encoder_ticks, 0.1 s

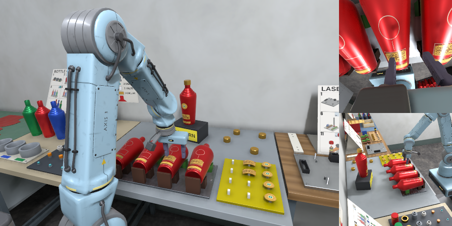R joints 19 9 12 128 -13 43 -16, 423 -47 108, 9 0 -100, -1 -100 0, 53. Torso joints 375. Base. Camera -189 -294 500, 88 33 -34, 32 -94 -8
2265,2154,2189,3510,1896,2542,1867,53,375,0,0,2048

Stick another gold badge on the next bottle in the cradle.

2271,2164,2184,3515,1900,2525,1861,53,375,0,0,2048
